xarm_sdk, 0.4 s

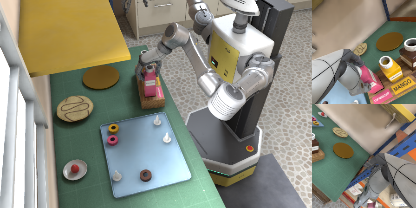R 407 -419 1064, 0 0 -100, 100 0 0, 104, tips 9 -10 133, 25 112 135, 7 113 135, -11 113 131. L 543 20 981, 1 0 -100, -95 30 0, 44, tips 14 -20 134, 24 -80 135, 7 -80 135, -11 -80 131. Base. Camera 960 938 1815, -31 -63 -71, -90 44 0
right.set_servo_cartesian([406.7, -418.7, 1064.0, -179.9, 0.0, 90.0])
right.set_gripper_position(850)
right.move_thumb(8.8, -10.0, 133.1)
right.move_index(24.9, 112.3, 134.9)
right.move_middle(6.5, 112.7, 135.3)
right.move_ring(-11.4, 113.1, 131.3)
left.set_servo_cartesian([543.0, 20.0, 980.7, -179.7, 0.1, -107.5])
left.set_gripper_position(357)
left.move_thumb(13.6, -20.2, 133.8)
left.move_index(24.3, -79.7, 135.3)
left.move_middle(6.6, -80.1, 135.0)
left.move_ring(-11.5, -80.1, 131.2)
base.move(0.0, 0.0, 0.0)

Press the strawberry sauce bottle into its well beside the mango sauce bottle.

right.set_servo_cartesian([406.6, -418.5, 1064.1, -179.9, 0.0, 90.0])
left.set_servo_cartesian([542.8, 20.6, 947.5, -179.7, 0.2, -107.5])
left.set_gripper_position(234)
left.move_thumb(15.6, -62.1, 119.8)
left.move_index(22.7, -55.8, 128.4)
left.move_middle(5.8, -67.1, 132.0)
left.move_ring(-11.4, -72.9, 129.5)
base.move(-0.1, 0.2, 0.0)
